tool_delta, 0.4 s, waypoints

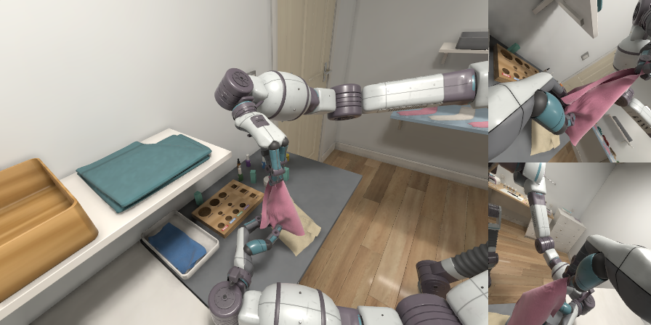R 50 364 459, 12 97 -23, 42 -26 -87, 0, tips 16 49 153, 30 58 153, 5 63 155. L 46 564 462, 89 -2 46, 46 0 -89, 5, tips 23 -49 149, 30 -72 152, 6 -77 153. Base. Camera 755, -5 57 82, 100 9 0

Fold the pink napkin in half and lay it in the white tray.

R500500500500500500501t507518494i499491496m501492497 L500503500500500500495t500495500i500504500m500505499 B500500500
